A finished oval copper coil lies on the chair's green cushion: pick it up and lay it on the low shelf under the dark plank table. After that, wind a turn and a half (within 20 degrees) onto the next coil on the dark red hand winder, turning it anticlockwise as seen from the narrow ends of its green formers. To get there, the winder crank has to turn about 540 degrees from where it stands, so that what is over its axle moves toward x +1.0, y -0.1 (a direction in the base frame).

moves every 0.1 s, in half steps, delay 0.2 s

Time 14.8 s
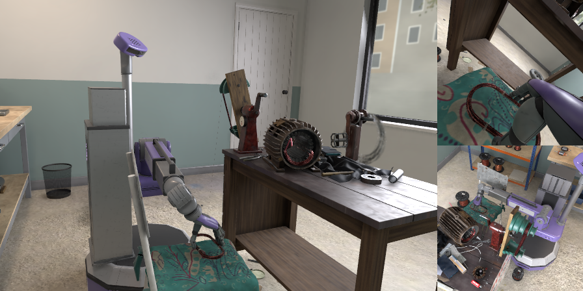C511 R495642531500600500591500542082t515499622i521596621m504596623r488596619l472592603e463590539

R544502532
R562502543496498502500
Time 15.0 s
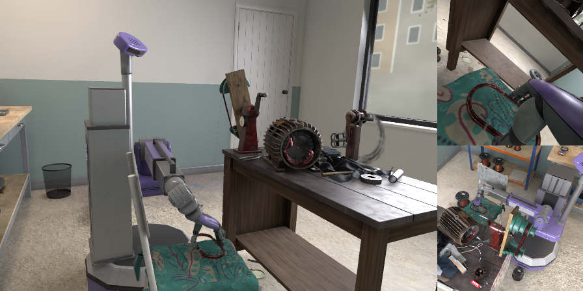C511 R497642532500600500591500542082t515499622i521596621m504596623r488596619l472592603e465590541

R583504554496498504500
R593504562496500504500
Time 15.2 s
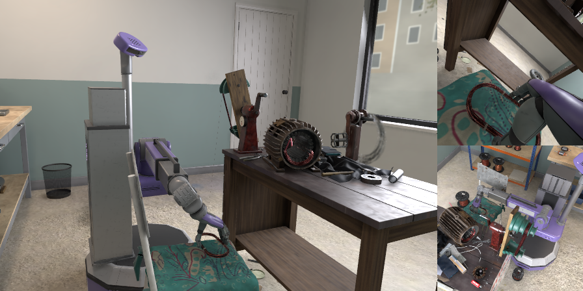C511 R503642536499600499591502542082t515499622i521596621m504596623r488596619l472592603e470590545

R595506566498500504500
R595508568
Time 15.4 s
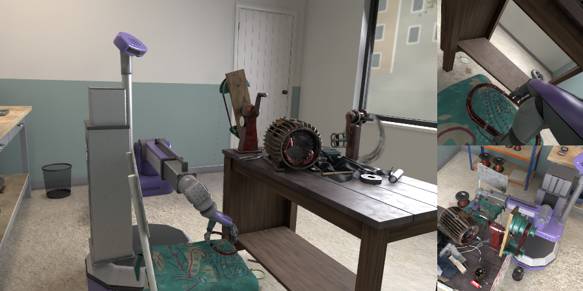C511 R512643542497600497590504542082t515499622i521596621m504596623r488596619l472592603e479590551

R595512566500500502500
R593518566500500502500
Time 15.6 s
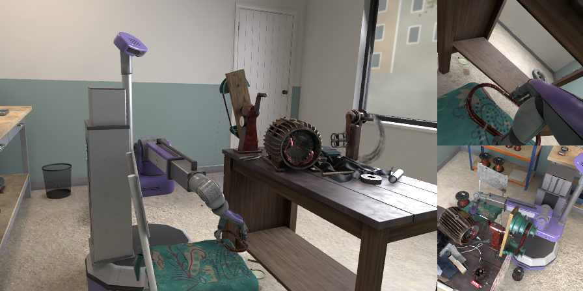C511 R522644549495600497590505543082t515499622i521596621m504596623r488596619l472592603e488591557

R591526566500500502500
R589534566
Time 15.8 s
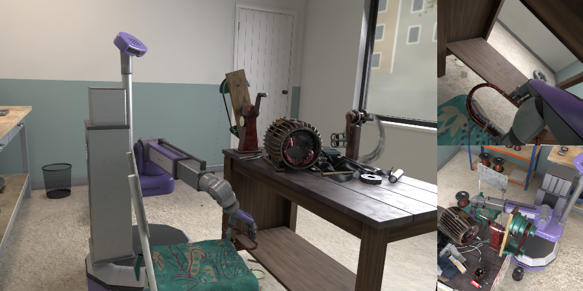C511 R532646555494600497590507543082t515499622i521596621m504596623r488596619l472592603e496592562

R585542564
R579550562
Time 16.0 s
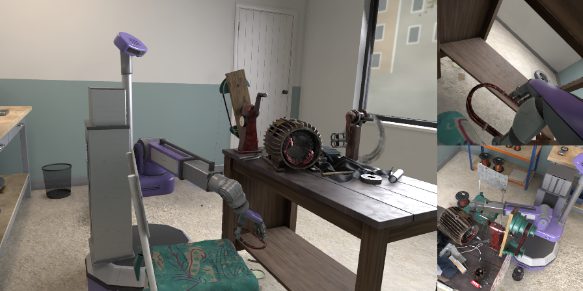C511 R541649562493600497590507543082t515499622i521596621m504596623r488596619l472592603e505595568

R575560561502500496500
R571568559
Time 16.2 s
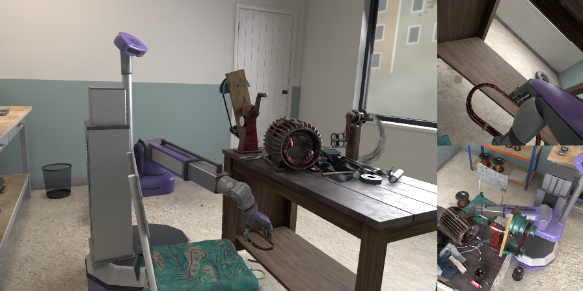C511 R550655569493600497590507543082t515499622i521596621m504596623r488596619l472592603e512600573

R567572557502502496500
R567574557502502494500
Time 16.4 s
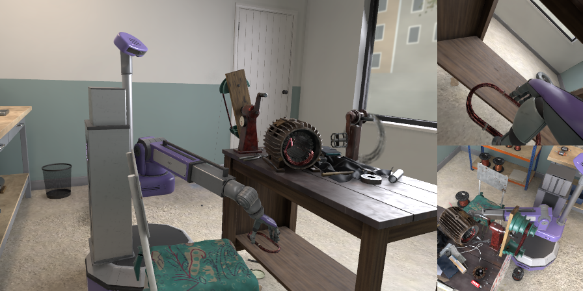C511 R557662575494600498590506543082t515499622i521596621m504596623r488596619l472592603e518606578

R567574555
R567576553502500496500
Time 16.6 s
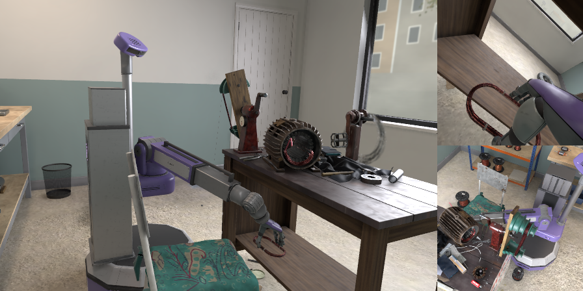C511 R564669581496600498591505542082t515499622i521596621m504596623r488596619l472592603e524613582

R566574551502500496500
R566574551502500496500
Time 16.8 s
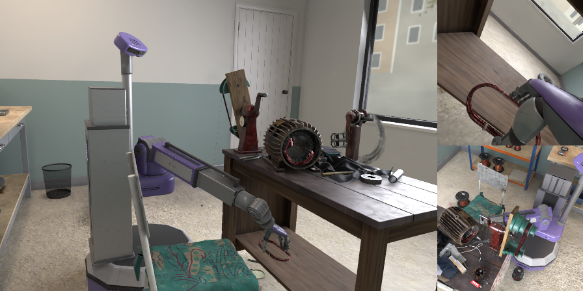C511 R571677586497600499591504542082t515499622i521596621m504596623r488596619l472592603e530620587

R566572551502500496500
R566570549502500496500
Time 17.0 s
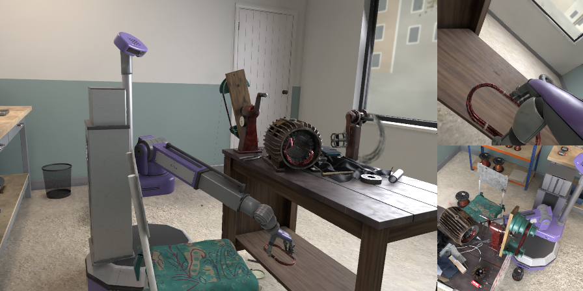C511 R578685592498600499591502542082t515499622i521596621m504596623r488596619l472592603e536627590

R560560541
R550552532500500496500
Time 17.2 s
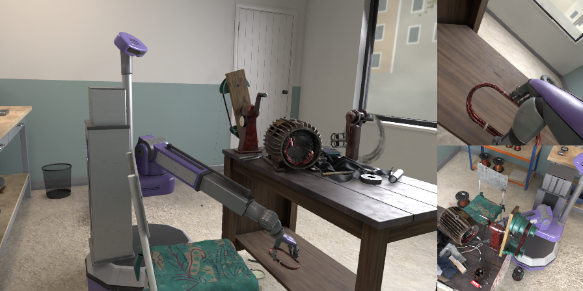C511 R585693597499600500591501542082t515499622i521596621m504596623r488596619l472592603e542634594

R535538520
R523528513
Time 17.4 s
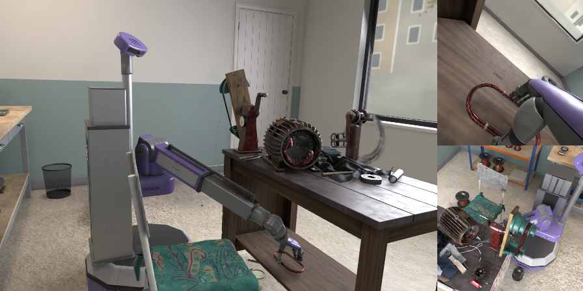C511 R591699600499600500591501542082t515499622i521596621m504596623r488596619l472592603e547639597

R512516505t501524500i500488502r499495501
R502508502
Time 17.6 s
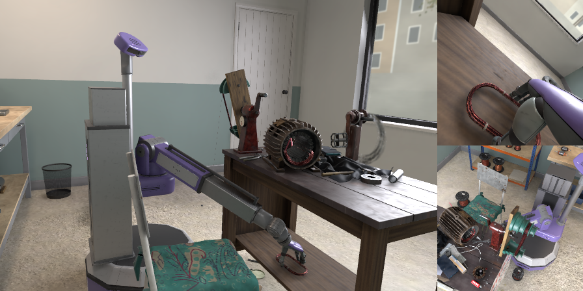C511 R594702602500600500591500542082t515499622i521596621m504596623r488596619l472592603e550643598

hold
R498504500
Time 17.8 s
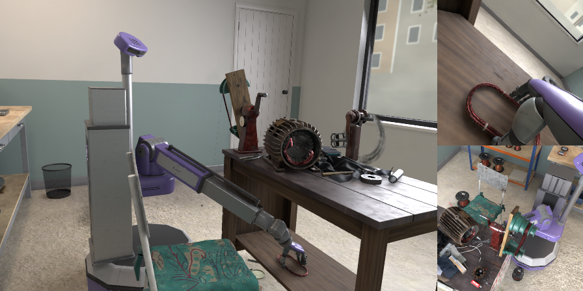C511 R594702602500600500591500542082t515498622i521595621m504596623r487595620l472592603e550643598

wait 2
Rt500512501i500494501m500497500r500498500
Rt499500500i500499500m500499500r500501500
Rt500499500i500501500m500501500
